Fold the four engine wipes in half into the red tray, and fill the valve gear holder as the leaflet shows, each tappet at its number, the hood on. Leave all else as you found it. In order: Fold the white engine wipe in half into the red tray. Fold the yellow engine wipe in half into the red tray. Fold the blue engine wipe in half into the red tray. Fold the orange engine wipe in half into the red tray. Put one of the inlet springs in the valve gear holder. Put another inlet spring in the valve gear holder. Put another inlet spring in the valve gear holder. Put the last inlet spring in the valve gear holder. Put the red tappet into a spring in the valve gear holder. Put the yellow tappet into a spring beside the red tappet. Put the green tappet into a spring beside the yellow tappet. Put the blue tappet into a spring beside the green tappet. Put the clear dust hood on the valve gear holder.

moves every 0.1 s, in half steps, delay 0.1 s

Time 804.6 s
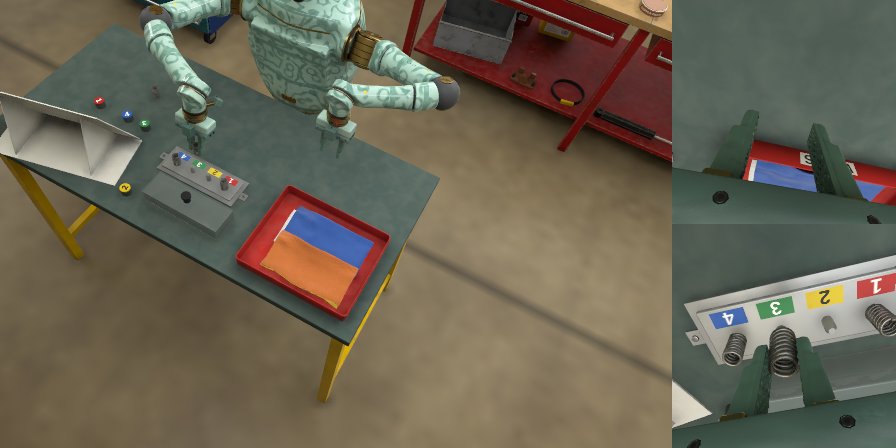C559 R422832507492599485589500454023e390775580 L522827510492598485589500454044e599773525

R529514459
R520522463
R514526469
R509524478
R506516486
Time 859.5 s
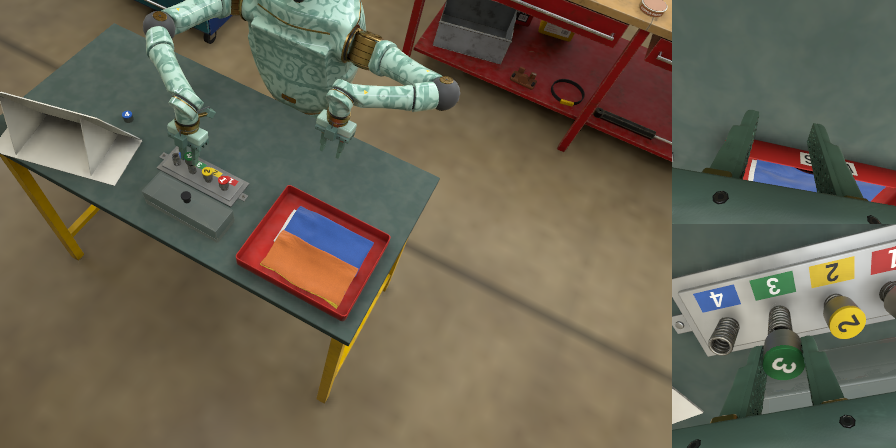C559 R416837502492599485589500454031e392777577 L522827510492598485589500454044e599773525

hold
R501502502
R498506501
R498512501
R499512503
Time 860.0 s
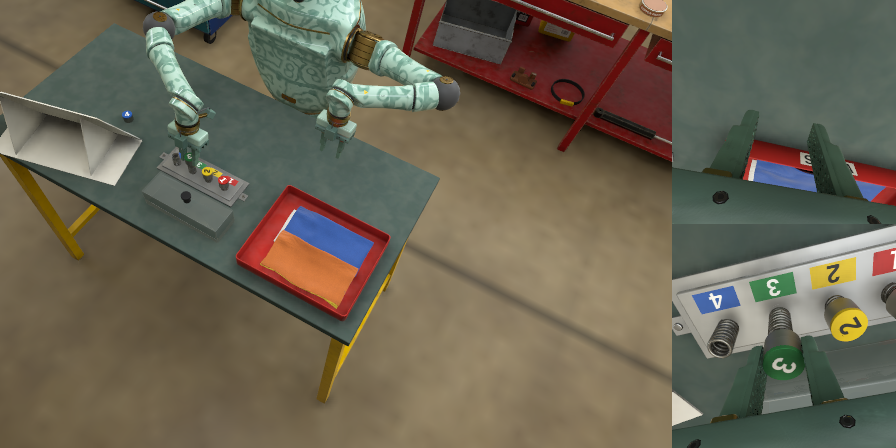C559 R416839502492599485589500454031e392778577 L522827510492598485589500454044e599773525

R499510503
R501508502
R500508500
R500506500
R501506502
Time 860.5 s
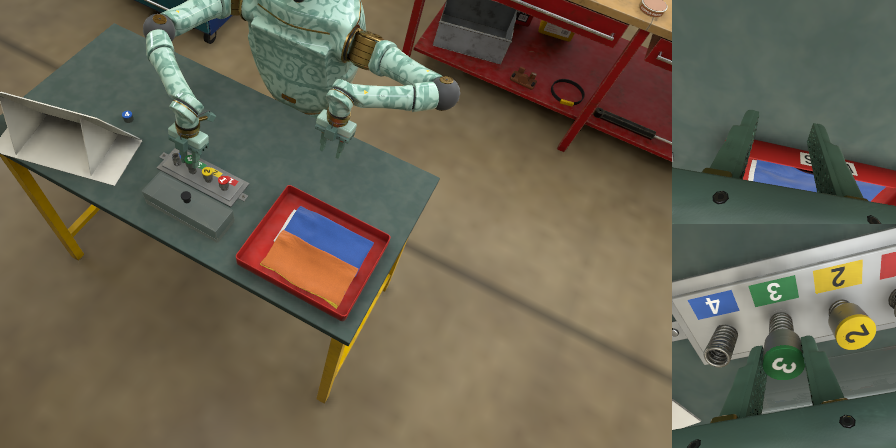C559 R416842502492599485589500454031e392780577 L522828510492598485589500454044e599773525

R501508502
hold
R500502500
hold
R501498502
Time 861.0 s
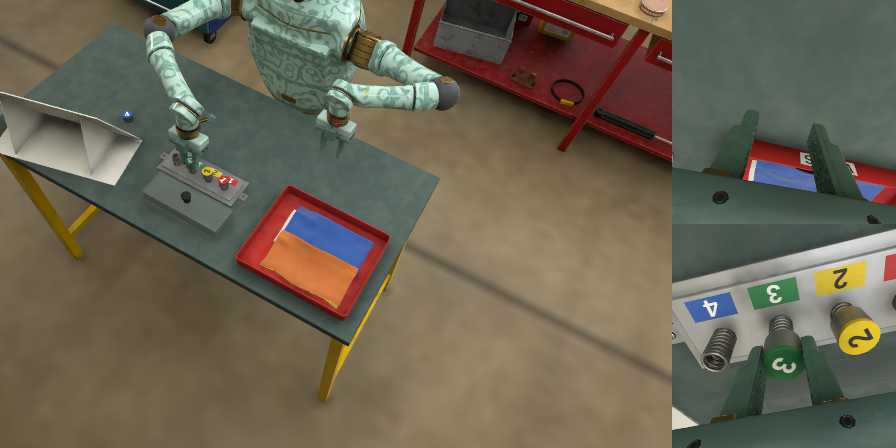C559 R416843502492599485589500454031e392781577 L522828510492598485589500454044e599773525

hold
R501500502
R501506502
R501510502
R500510500
R500508500
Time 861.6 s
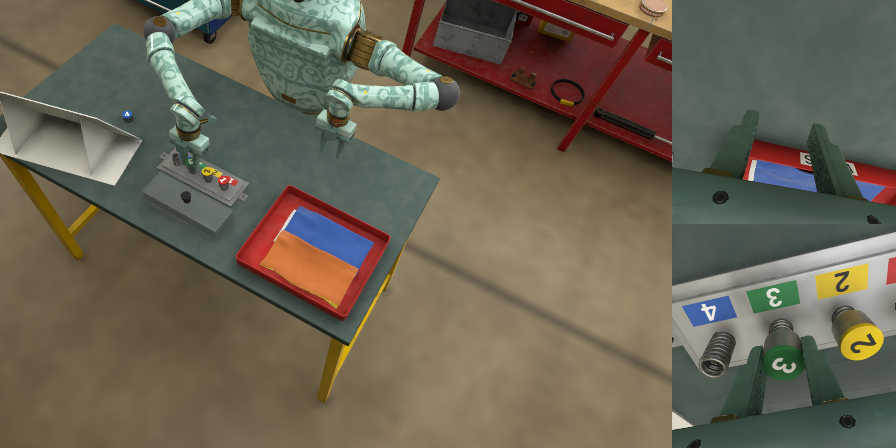C559 R416845502492599485589500454031e392782577 L522828510492598485589500454044e599773525

R501508502
R501508502
R498506501
hold
hold
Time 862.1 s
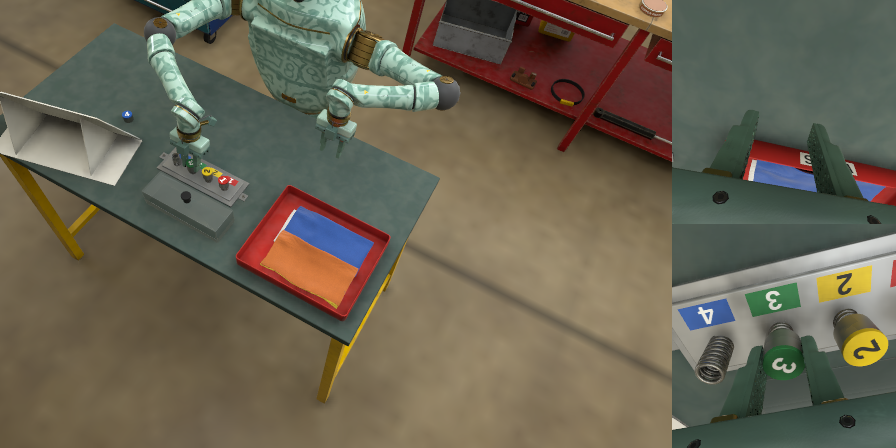C559 R416846502492598485589500454031e392783577 L522827510492598485589500454044e599773525

R498502501
R498500501500500500511
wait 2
R501498502
hold
R501494502
R500488500
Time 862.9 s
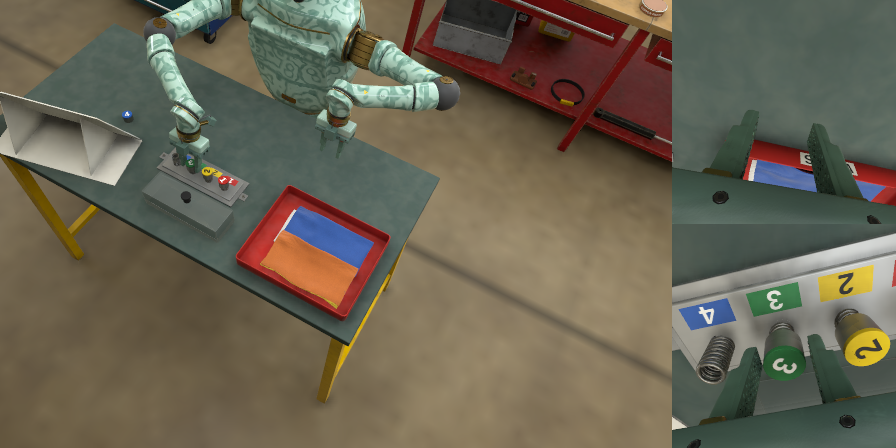C559 R416846502492599485589500454042e392783577 L522827510492598485589500454044e599773525

R500480500
R501476502
R501468502
R500466500
R500478500
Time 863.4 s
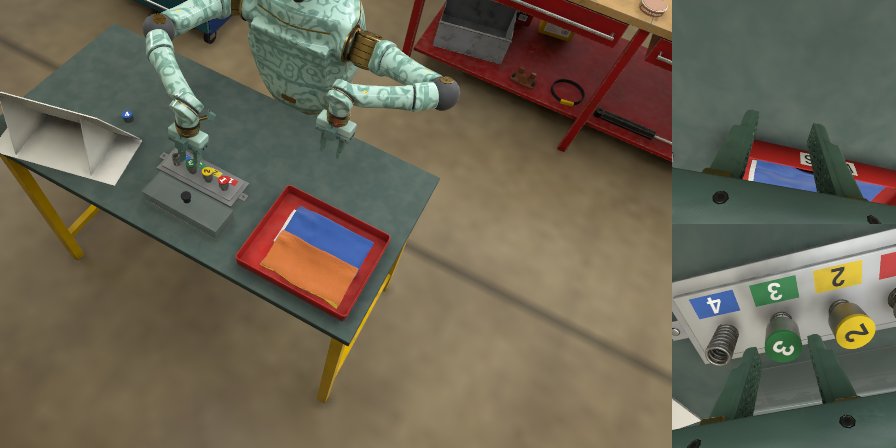C559 R416840502492598484589500454042e392780577 L522827510492598485589500454044e599773525

hold
hold
hold
R501486502
R501476502
R499478503
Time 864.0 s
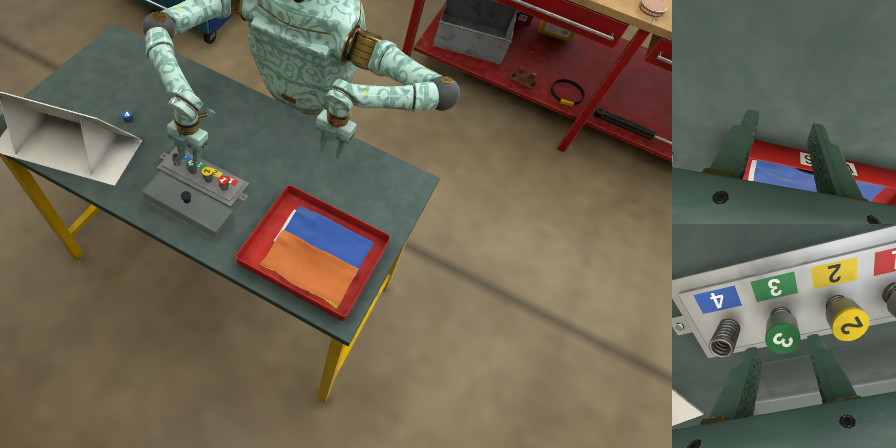C559 R416837502492599485589500454042e392778577 L522828510492598485589500454044e599773525

R495484509500500500503
R485490523
R475492539
R465494555
R458494568e451486558
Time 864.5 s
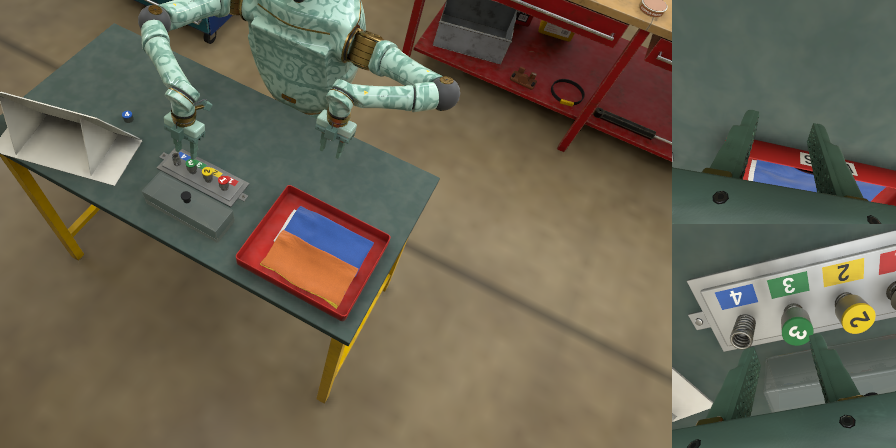C559 R413833507492598484589500454045e387775582 L522828510492598485589500454044e599773525

R452496575
R450498578502500499503
R449498577
R449498572
R452500566
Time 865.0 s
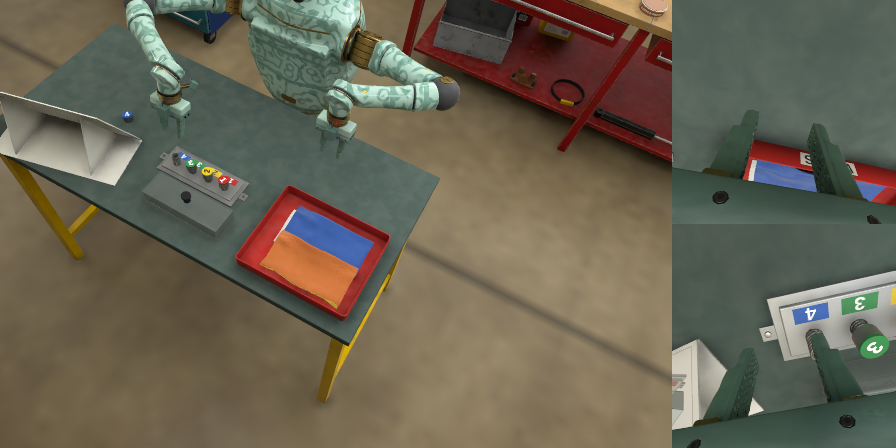C559 R400833527492598484589499454048e373773601 L522827510492598485589500454044e599773525

R453500559
R451502553
R451504549
R447508546
R444510545
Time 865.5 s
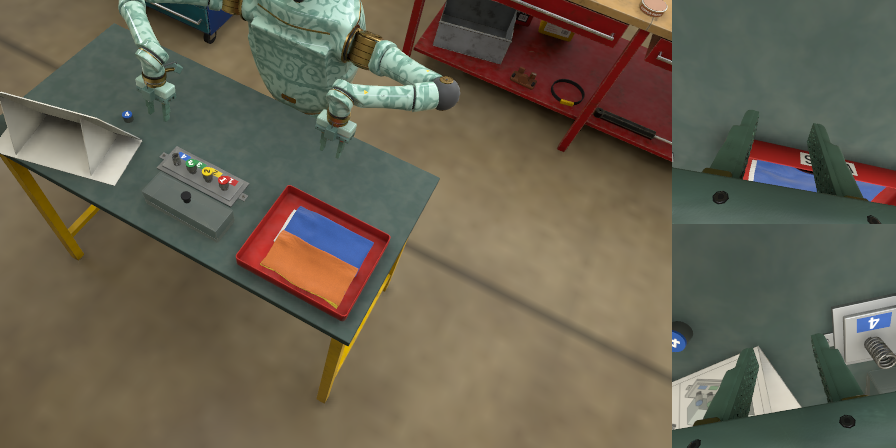C559 R386833542492598484589499454048e366776619 L522827510492598485589500454044e599773525

R443512542
R440512536501500502503
R437514535
R438514533
R441514529
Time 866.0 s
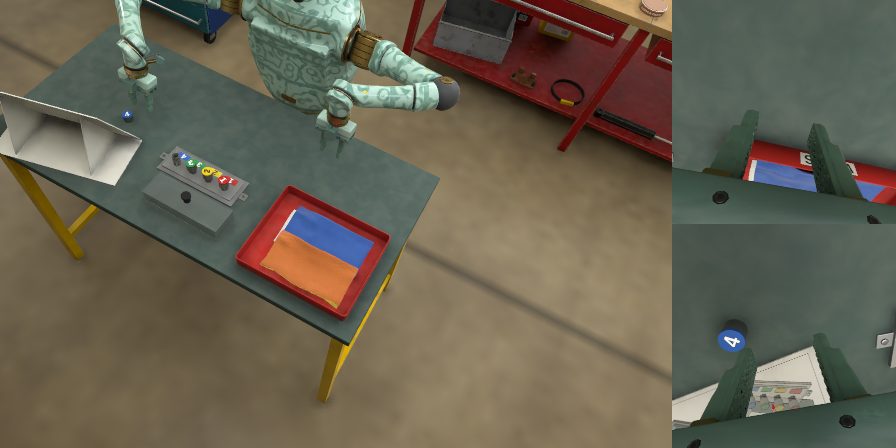C559 R370837553492598485589500454051e363781633 L522827510492598485589500454044e599773525

R450512525
R462510519
R474506511
R487504506
hold
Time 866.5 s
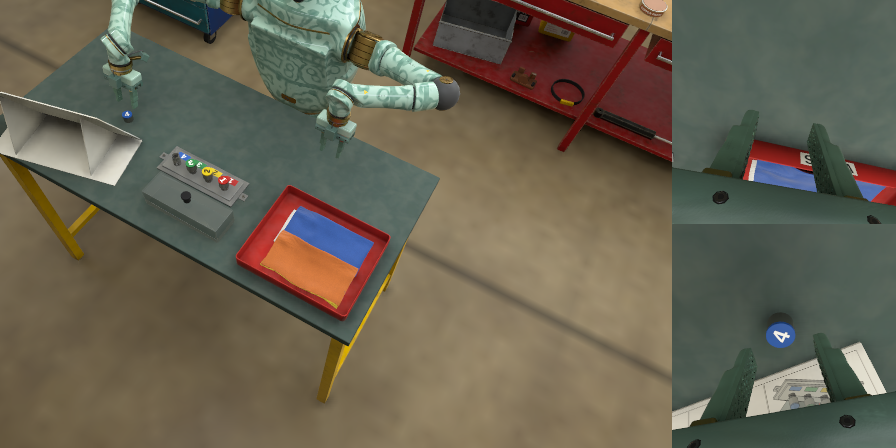C559 R357840558492599485589500454051e363784639 L522827510492598485589500454044e599773525

hold
hold
R498506496
R497516495
R497524495
R496528493
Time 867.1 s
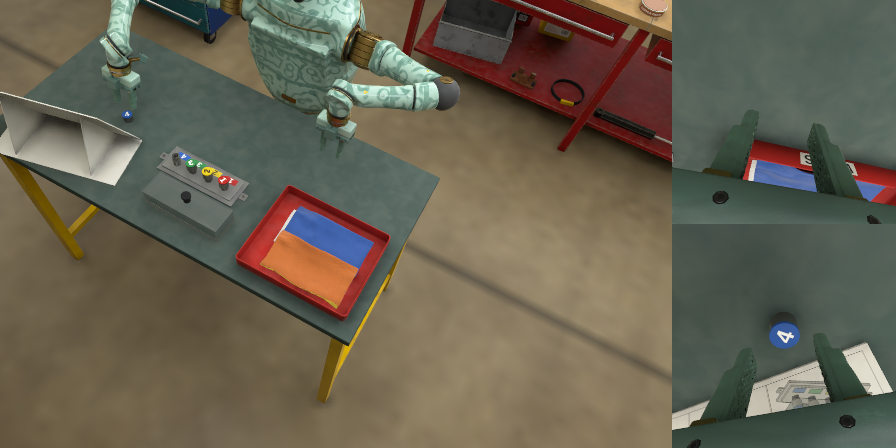C559 R357842558492599485589500454051e363785639 L522827510492598485589500454044e599773525

R495532494
R496532493
R497532495e500502491
R498530496
R498524496
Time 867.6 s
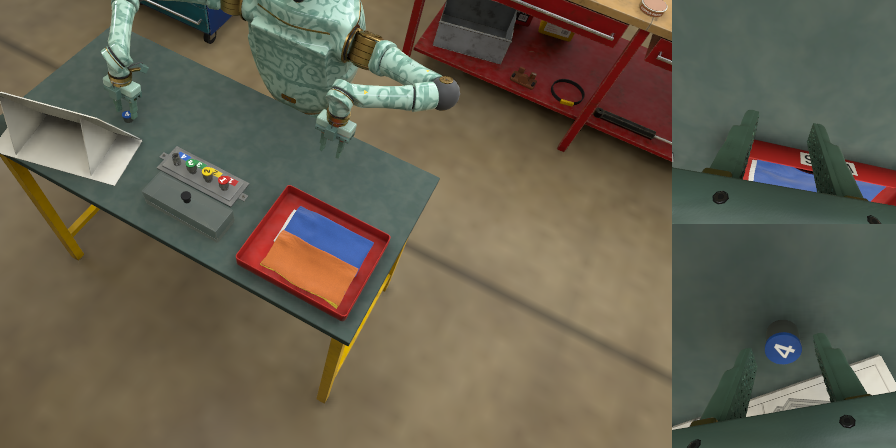C559 R355851556492599485589500454051e363787636 L522827510492598485589500454044e599773525

R499520498
R500512500
hold
hold
R500498500500500500494
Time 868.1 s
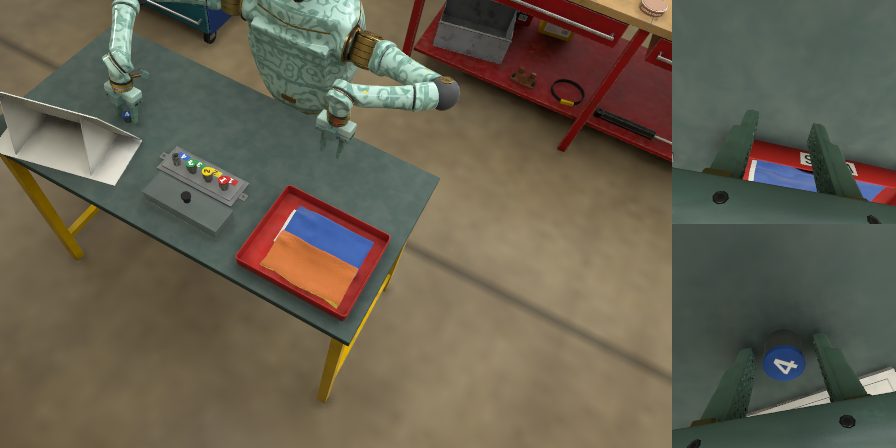C559 R355855555492599485589500454051e363788635 L522827510492598485589500454044e599773525

hold
R500498500500500500494
hold
R501498502500500500494
hold
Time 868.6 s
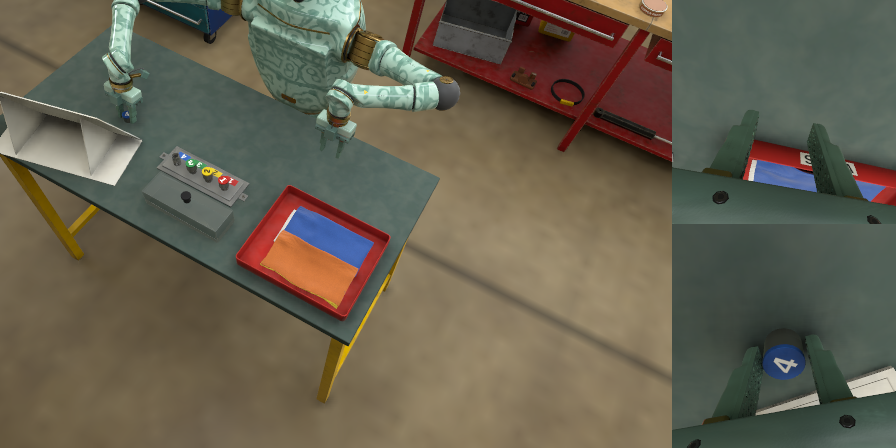C559 R355855555492599485589500454032e363788635 L522827510492598485589500454044e599773525

R501500502500500500494
hold
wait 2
R500486500500500500494
R500472500
R502456499
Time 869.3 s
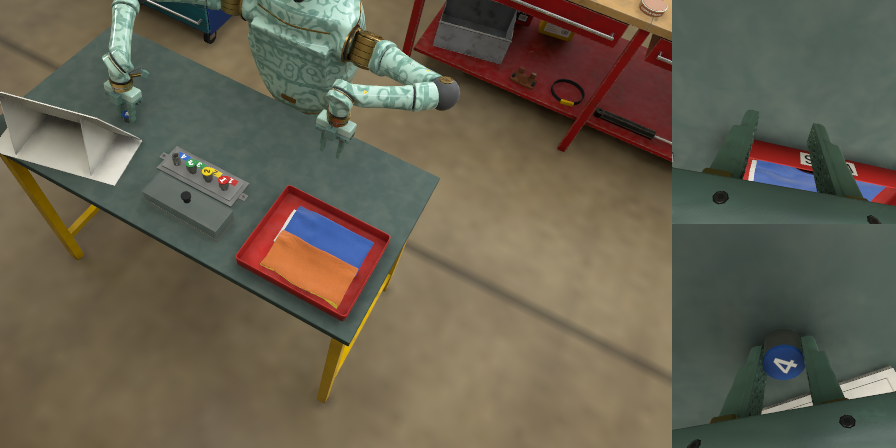C559 R355854555492599485589500454031e363788635 L522828510492598485589500454044e599773525

R504448500
R511444495
R522444489
R540448478
R556454468
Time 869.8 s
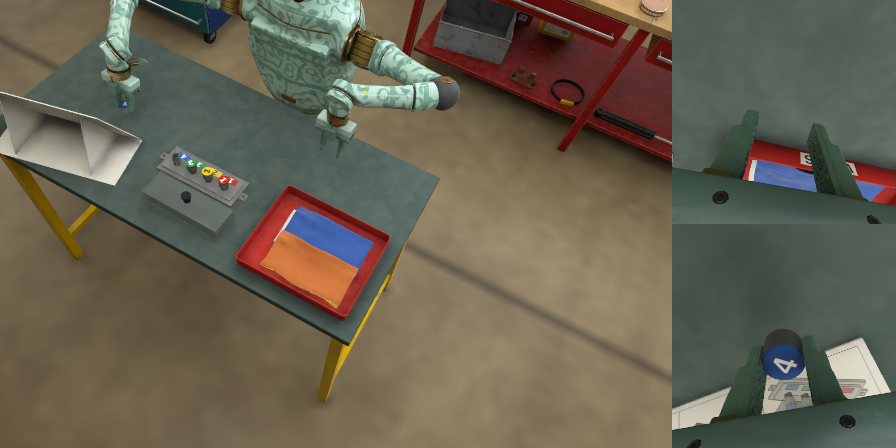C559 R358841554492599485589500454031e363783635 L522827510492598485589500454044e599773525

R559468462
R557484461
R555494457
R554498456e511486450
R553500454e514486446
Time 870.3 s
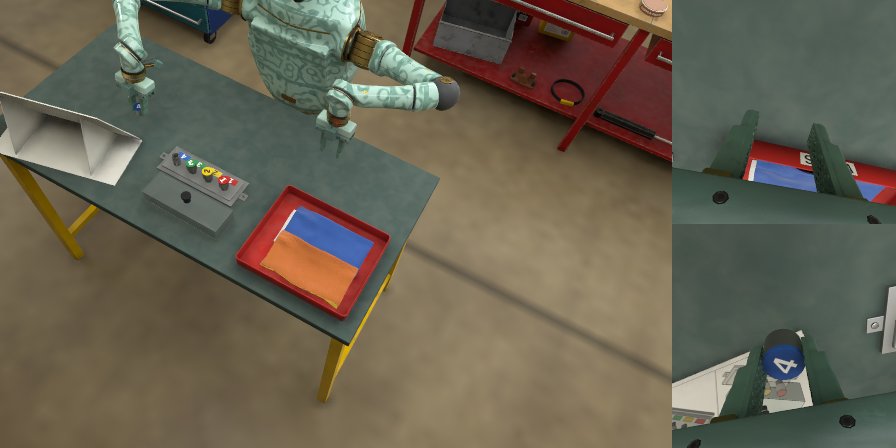C559 R373834544492599485589501454031e365779623 L522827510492598485589500454044e599773525

R554500451e517486445
R553500449
R553500449
R552502447
R551502446
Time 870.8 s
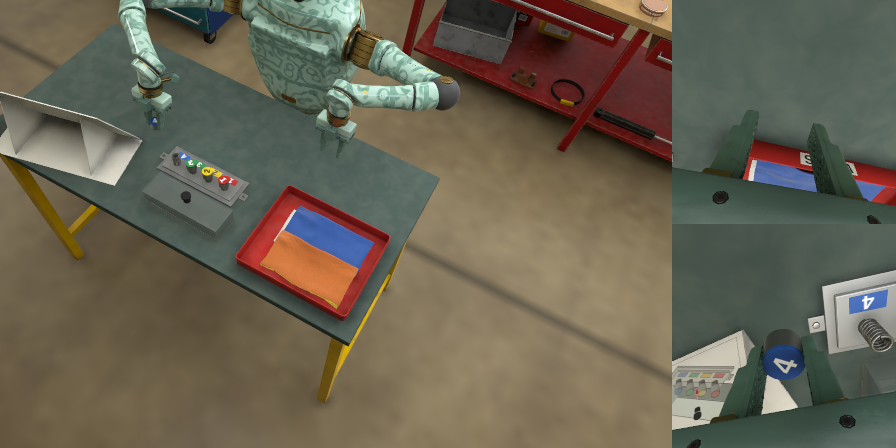C559 R388834530492599485589500454031e370775607 L522827510492598485589500454044e599773525

R549502445
R545502447
R536506451
R527510455
R518510464
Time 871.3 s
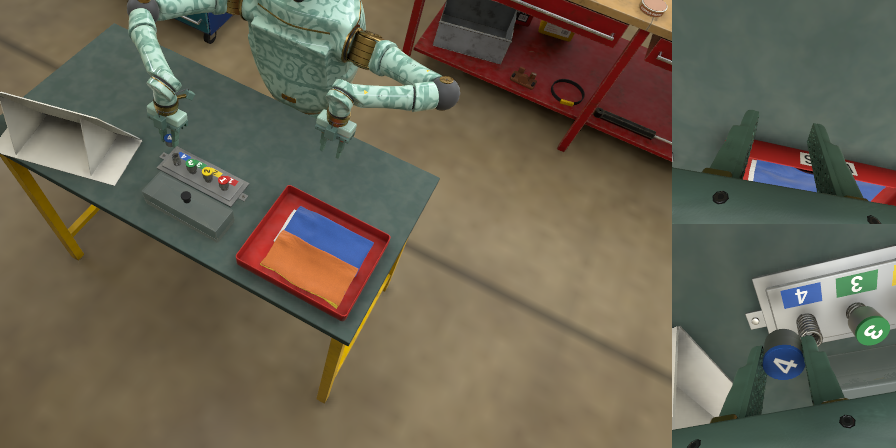C559 R400835515492599486589501454031e379775591 L522827510492598485589500454044e599773525

R512508474
R505504488
hold
hold
hold
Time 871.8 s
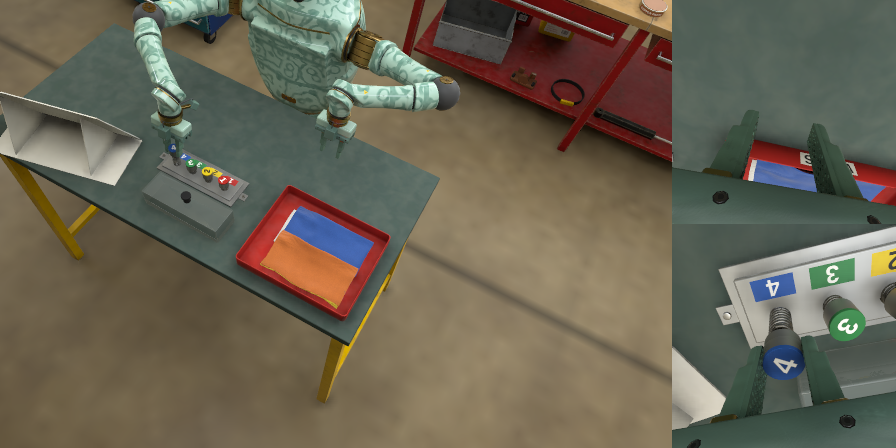C559 R403837509492599485589500454031e383777586 L522827510492598485589500454044e599773525

hold
R500504500
R497508499
R498512501
R501512502
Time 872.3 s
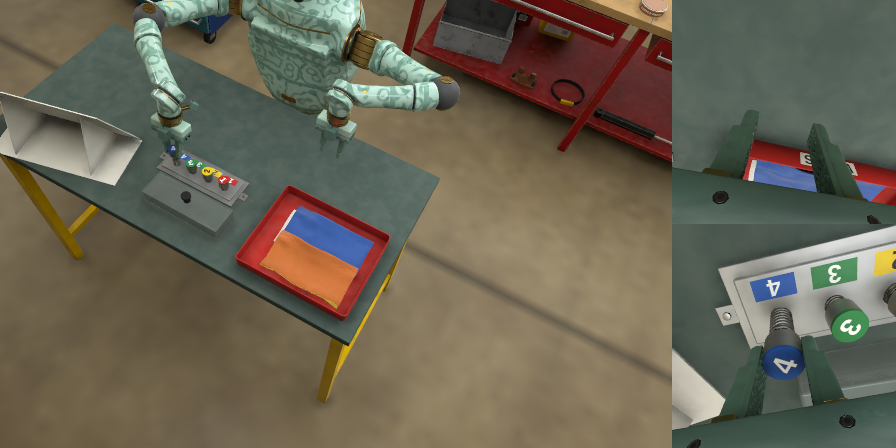C559 R403839509492599485589500454031e383778585 L522828510492598485589500454044e599773525

R501510502
R500508500
R500506500
R501506502
R501506502
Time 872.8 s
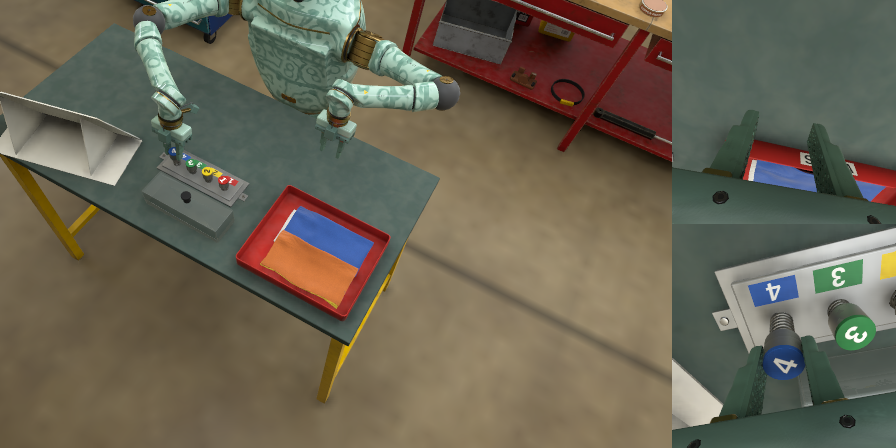C559 R403842509492599485589500454031e383779585 L522828510492598485589500454044e599773525

R501506502
hold
hold
hold
R500504500
R500510500
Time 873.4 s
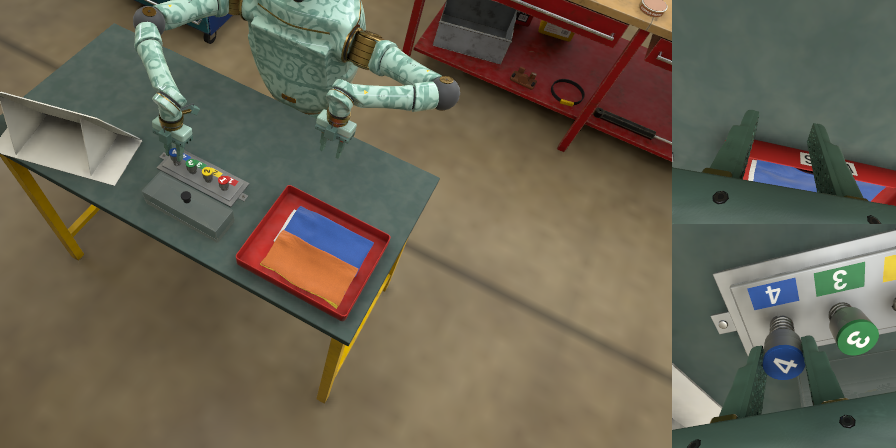C559 R403843509492599485589500454031e383780585 L522827510492598485589500454044e599773525

R501510502
R501508502
R499508503
R500508500
R500506500
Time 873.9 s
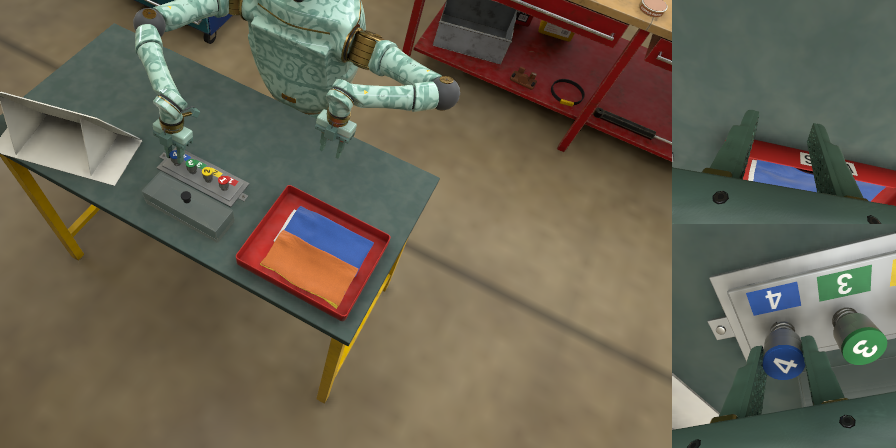C559 R403846509492599485589500454031e383782585 L522827510492598485589500454044e599773525

R501504502
hold
hold
R500502500
R500500500500500500511
hold
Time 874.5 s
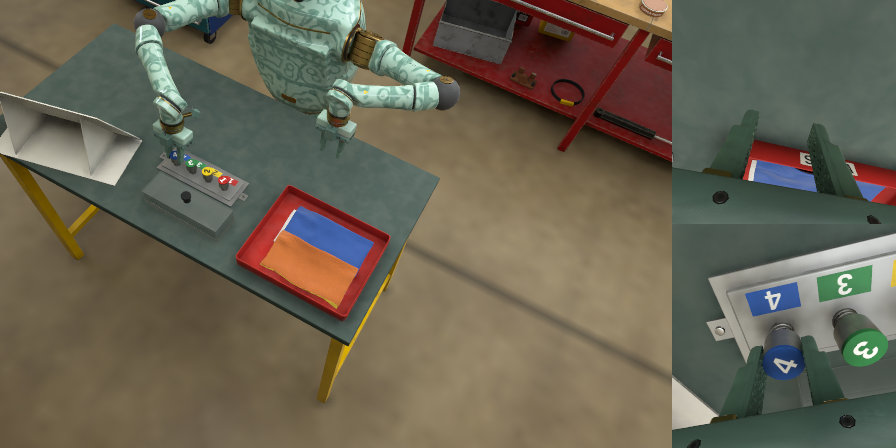C559 R403846509492599485589500454031e383782585 L522828510492598485589500454044e599773525

hold
hold
R501496502
R501492502
R500488500
R500482500
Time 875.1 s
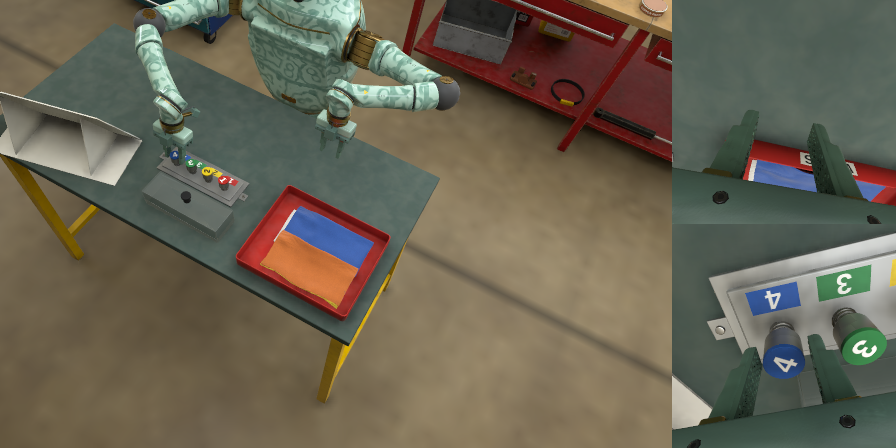C559 R403845509492599485589500454042e383782585 L522827510492598485589500454044e599773525

R501476502
R501468502
R498468501
R500478500
hold
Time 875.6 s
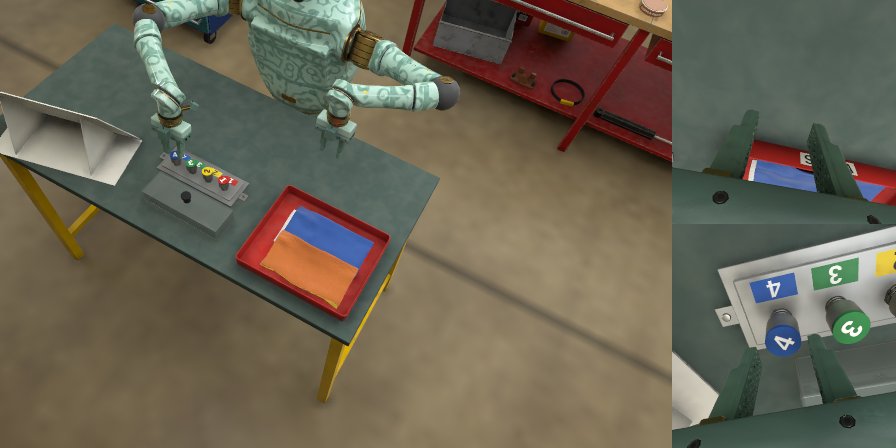C559 R403838509492599485589500454042e383778586 L522827510492598485589500454044e599773525

hold
hold
R501486502
R500474500498500501500
R505466491493500504500
R513464480489500505503
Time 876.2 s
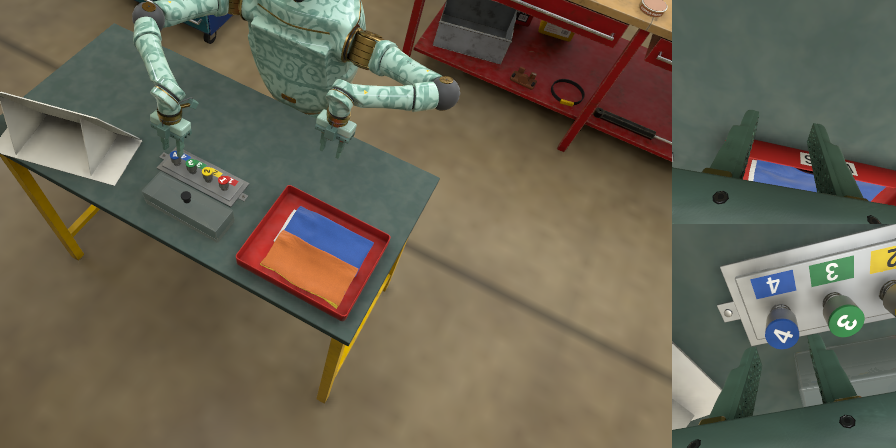C559 R403836509492598484589500454042e383777586 L522827510492598485589500454044e599773525

R523468464486500507500
R531472449484500508500
R534478443484500508500
R535486445486500507500
R532492448486500507500
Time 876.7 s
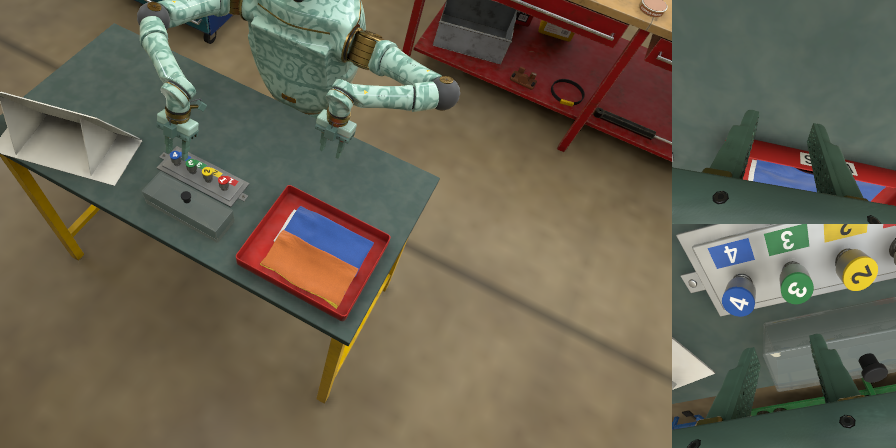C559 R409828498486595472589500454045e389773581 L522828510492598485589500454044e599773525

R528492448486500507500
R526494449487500506500
R527494446487500506500e545500469
R524496446488500508500
R523496448487498506500
